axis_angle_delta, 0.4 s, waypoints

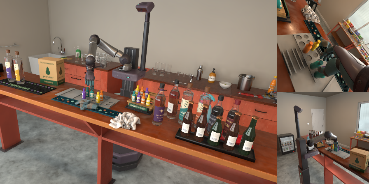R 545 -61 101, 0 1 -100, 84 54 0, 27, tips 15 26 124, 24 68 126, 6 68 125, -10 41 66, -21 39 59. Base. Camera 1826 819 674, -88 -32 -35, -37 92 9

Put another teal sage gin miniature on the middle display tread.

position: 0.0 0.0 -0.2; rotation: -0.61 -0.78 0.12 0.4; gripper: 1.8; thumb: 0.0 0.5 0.0; index: 0.0 -0.6 0.0; middle: 0.0 -0.5 0.0; ring: 0.0 0.0 0.0; little: 0.0 -0.1 -0.1
base: 0.0 0.0 0.0
